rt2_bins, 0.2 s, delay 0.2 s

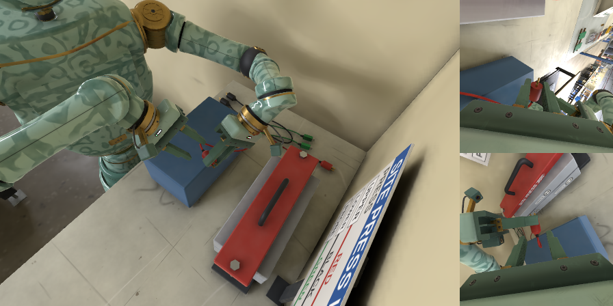R 461 127 257, 32 54 -78, 0 -82 -57, 40. L 500 155 224, -8 -73 -68, 1 -69 73, 22. Base. Camera 766 -11 742, -42 34 -84, 59 81 3

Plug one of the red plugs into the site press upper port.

0 128 128 128 128 128 128 162 128 128 128 128 128 128 255 135 100 152
